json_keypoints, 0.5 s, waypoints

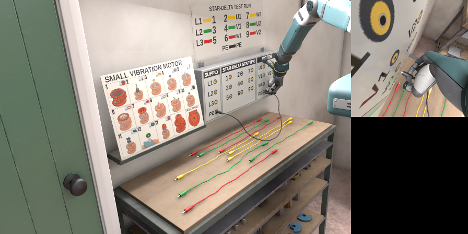R 653 -352 1020, 40 41 -82, 0 -90 -45, 0, tips 16 36 106, 19 56 109, 6 45 63. Camera -183 1025 1472, 72 -61 -33, -66 -74 -9
{"arm": {"points": [604.8, -400.4, 1118.0, 653.2, -342.6, 1024.1, 653.2, -360.5, 1015.2], "thumb": [16.5, 35.6, 106.1], "index": [18.7, 55.8, 108.5], "middle": [6.4, 44.7, 63.0]}}

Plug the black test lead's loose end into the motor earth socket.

{"arm": {"points": [619.6, -400.1, 1119.2, 667.6, -341.8, 1025.4, 667.7, -359.7, 1016.5], "thumb": [20.7, 61.5, 88.1], "index": [24.1, 31.9, 88.6], "middle": [6.4, 44.7, 62.4]}}
